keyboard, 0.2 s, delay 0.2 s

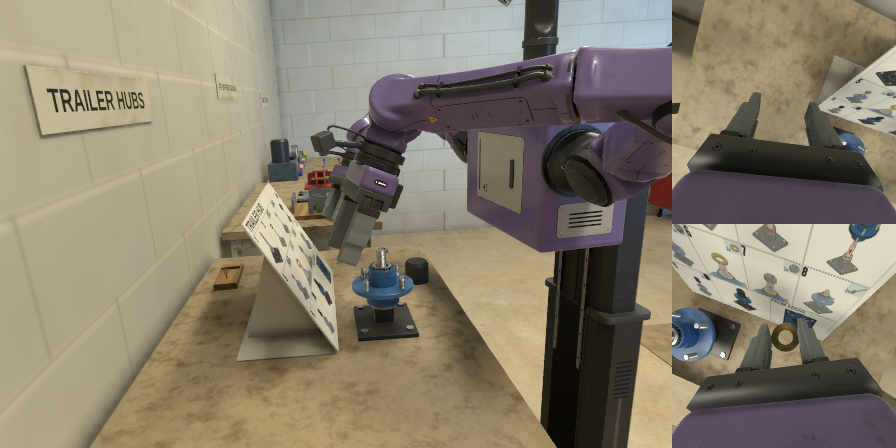R -25 272 1079, -44 86 -27, -53 -1 85, 38. L -3 207 624, -42 90 -9, -20 0 98, 63. Base. Camera 461, -2 26 96, 100 7 0

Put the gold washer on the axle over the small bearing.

R> d19 r6 s44 q1 x11
